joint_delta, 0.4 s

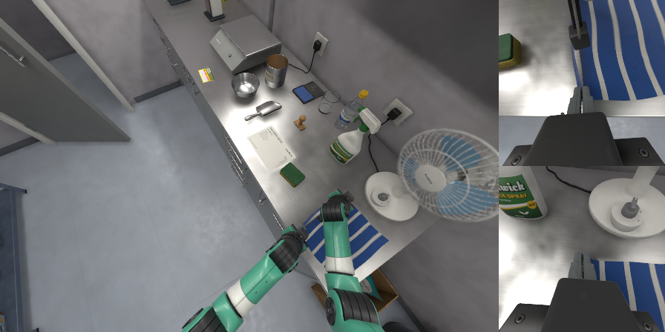R joints 8 19 63 -38 -53 64, 461 -389 945, 43 -57 -70, -83 -56 -6, 2. L joints -50 21 67 1 -53 -8, 328 -197 946, 36 -45 -82, -83 -56 -5, 2. Torso joints 460. Base. Head 0 66. Camera 260 0 1673, 41 0 -91, 0 -100 0

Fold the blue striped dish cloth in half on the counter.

R569364754582531439498 L383423654307504627498 B500500500
